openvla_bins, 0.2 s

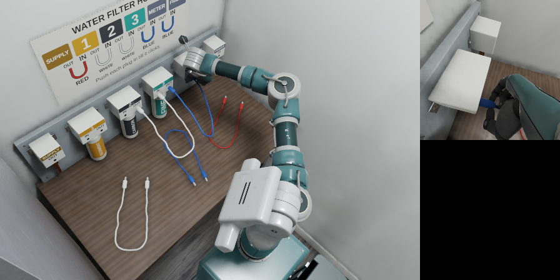R -73 -243 1310, -49 36 80, 74 -31 59, 4, tips 14 33 105, 18 60 108, 7 45 62, -10 43 56, -22 42 50. Base. Camera 1916, 9 -55 -83

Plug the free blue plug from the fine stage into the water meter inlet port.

141 135 117 128 129 129 24 129 125 129 128 133 128 128 128 130 128 127 130 128 127 129 128 128 128
